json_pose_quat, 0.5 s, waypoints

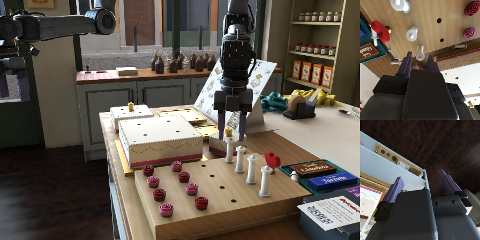R 508 -332 946, 0 0 -100, 0 -100 0, 94. L 370 356 889, 0 0 -100, 28 -96 0, 41. Base. Camera 1091 589 1182, -84 -45 -32, -47 88 0
{"right": {"position": [0.508, -0.332, 0.946], "rotation": [0.000, -1.000, 0.000, 0.000], "gripper": 0.094}, "left": {"position": [0.370, 0.356, 0.889], "rotation": [0.002, -0.990, -0.140, 0.000], "gripper": 0.041}, "base": [0.000, 0.000, 0.000]}

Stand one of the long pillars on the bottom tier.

{"left": {"position": [0.370, 0.356, 0.825], "rotation": [0.002, -0.990, -0.140, -0.001]}}
